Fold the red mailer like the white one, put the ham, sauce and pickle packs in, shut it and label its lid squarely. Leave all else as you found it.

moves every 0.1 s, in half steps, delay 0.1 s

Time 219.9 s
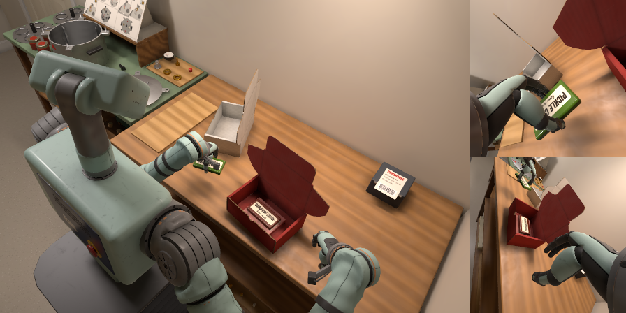C548 R562702352500600509495491599043t512511604i518567606m503567605e523692277 L493719437500600502460502408053t512495604i517429605m503429605e425721425

L586502437498528498500e561446575
L584502437498526498500e565438566
L582504437498526500500t502485499e571426553
L581502432498526500500e576408548
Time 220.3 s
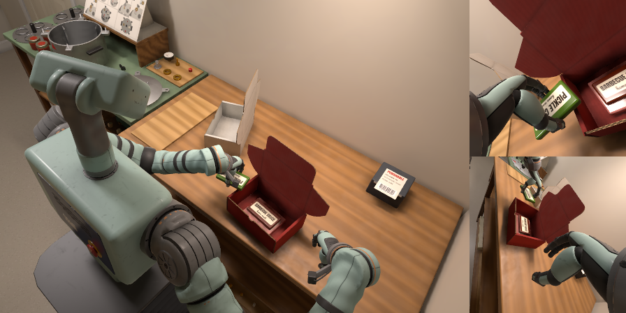C548 R562702352500600509495491599043t512511604i518567606m503567605e523693277 L510720425501600503445503417053t512495604i517429605m503429605e436712435

L579502432496524499500e579398536
L574502435496522497500e575400515
L562502445498520498500e562414498
L549500457498516500500e547430489
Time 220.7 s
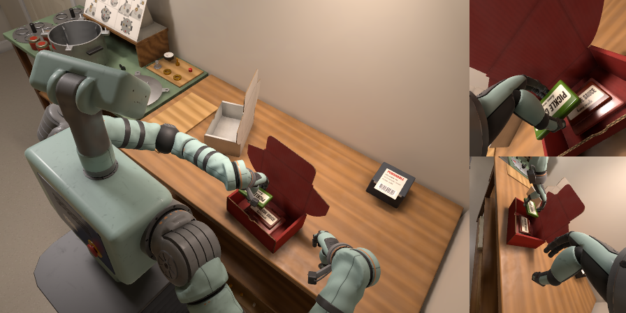C548 R562702352500600509495491599043t512511604i518567606m503567605e523692277 L528721410501600503431502428053t513495604i517429605m503429605e453691441

L527498477e526460491
Le508486500
L498496502498500498500t500485499i500509500
hold
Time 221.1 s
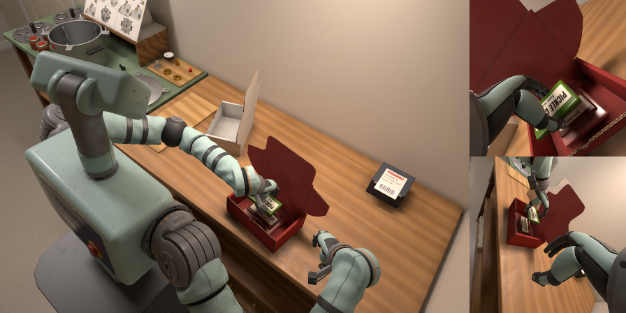C548 R562702352500600509495491599043t512511604i518567606m503567605e523692277 L533722406501600502427502432053t513495604i517429605m503429605e460681440

L498500502
L502522500e504488501
L504544501e510476500
L502554500e511476498
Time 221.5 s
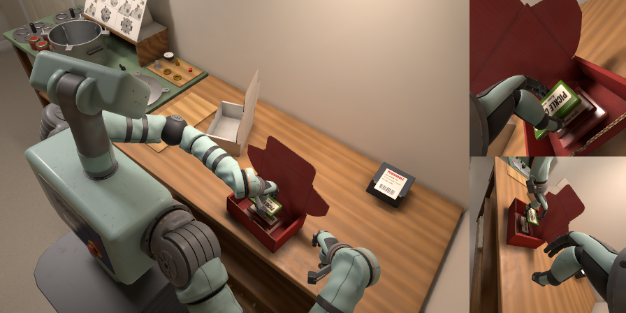C548 R562702352500600509495491599043t512511604i518567606m503567605e523692277 L534727406501600502427502432053t513495604i518429605m503429605e460679440

L500556502e509482494
L498546502e507484493
L496530501e507486493
L496512499e505490495
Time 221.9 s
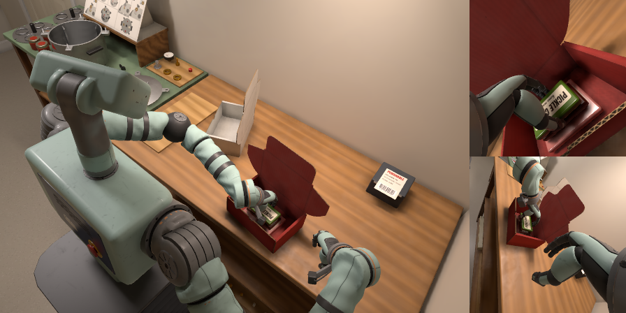C548 R562702352500600509495491599043t512511604i518567606m503567605e523692277 L534737406501600502427502432053t512495604i518429605m503429605e462676439

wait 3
L498498502t500493500i500505500m500503500
Lt500499500i500501500m500501500
Lt500501500i500499500m500499500
Lt500501500i500498500m500498500
Lt500502500i500497500m500497500
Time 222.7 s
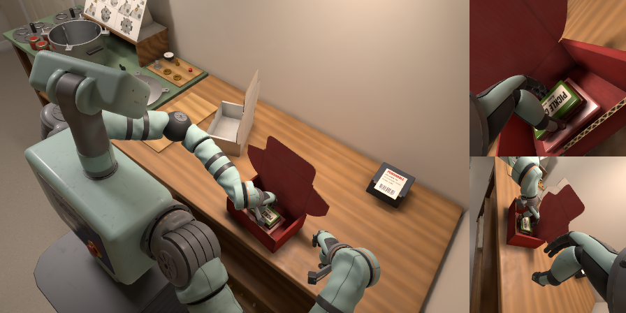C548 R562702352500600509495491599043t512511604i518567606m503567605e523692277 L534739407501600501427502432057t512497604i518427605m503427605e463675439

Lt500502500i500497500m500497500
Lt500504500i500495500m500494500
Lt500502500
Li500497500
hold
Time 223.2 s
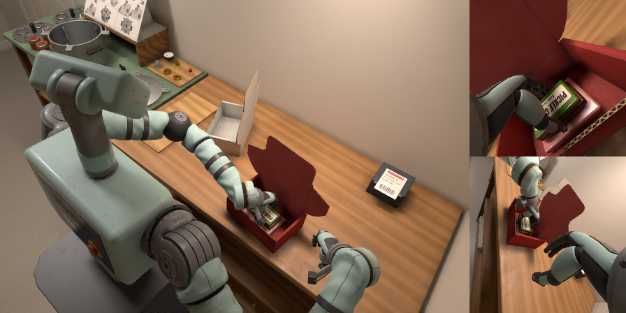C548 R562702352500600509495491599043t512511604i518567606m503567605e523692277 L534739407501600501427502432065t512500604i518423606m503422605e463675439

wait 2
R495496505500498500500
R491496513500494500500
R488496518500492500500 L498488500
R485496524500490500500 L498474500
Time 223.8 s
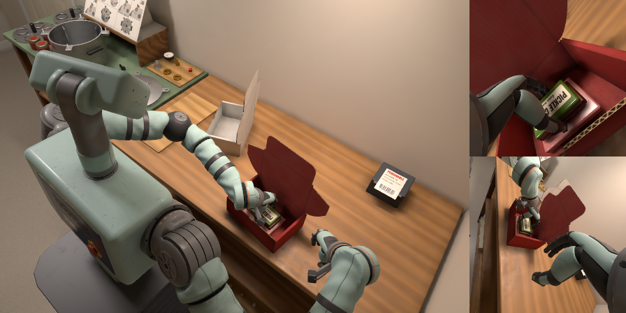C548 R561702354499600509492491599043t512511604i518567606m503567605e525692278 L534739407501600501427502432066t512500604i518422606m503421605e463675439

R484494529500488500500 L496454499
R481494533500486500500 L496434499500502500500e509454514
R478494539500482500500 L484424511500510500500e499444536
R477494542500480500500 L461426531500522498500
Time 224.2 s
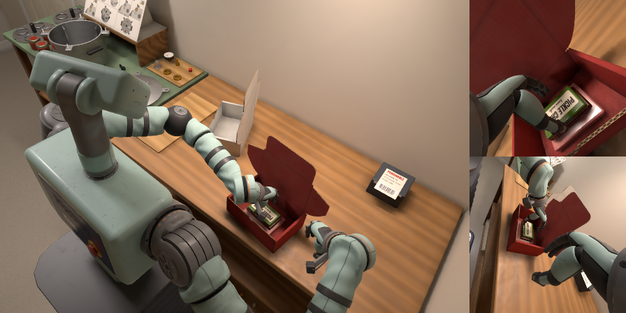C548 R558702360498600508482492598043t512511604i518567606m503567605e530691282 L534727407502600501426502433066t512500604i518422606m503421605e463666444

R477492546500480498500 L441440550500534498500
R474492550502480498500e530504536 L427458561500542500500
R474494550502480500500e529504540 L418468565500548500500
R477494546500480500500e531500541 L418472567500550498500
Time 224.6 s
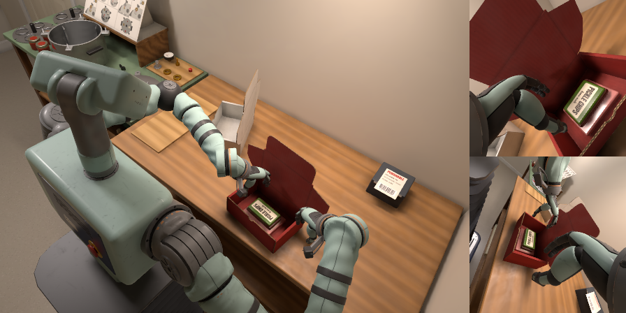C548 R553701371498600508466492594043t512511604i518567606m503567605e537690289 L521716418503600501410504456066t512500604i518422606m503421605e447660466

R477494544500480500500 L418472567500548498500
R475494546502480500500 L418472565500548498500
R477492546502480500500 L418472565500550498500
R477494546500478500500 L418474567500550500500
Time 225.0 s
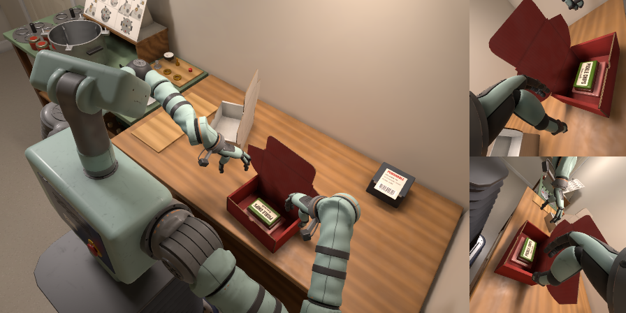C548 R549700380496600508454492588043t512511604i518567606m503567605e542690296 L505711431506600500401506487066t512500604i518422606m503421605e426657480

R477494546500480500500 L417474569498550500500
R477494544502482500500 L417472569498550500500
R478494540502482500500e516506552 L419472568500548498500
R481494535500484500500e513506549 L424472567500548498500
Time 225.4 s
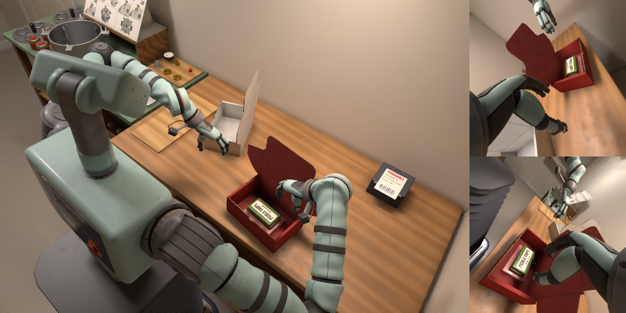C548 R544700392495600507439491579043t512511604i518567606m503567605e549689310 L485704447506600497405507530066t512500604i518422606m503421605e392645485

R484494529500486500500 L431474560498542498500
R487496526500488498500 L442478548498536498500
R490496518502492498500 L459486533500526500500
R495496507 L481494515500512500500
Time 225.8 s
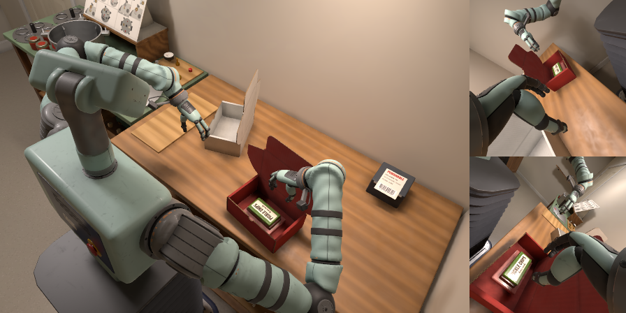C548 R541699398495600506432492573043t512511604i518567606m503567605e551689317 L472700458507600495416509554066t512500604i518422606m503421605e380643484

R498498498500500500500
hold
hold
hold
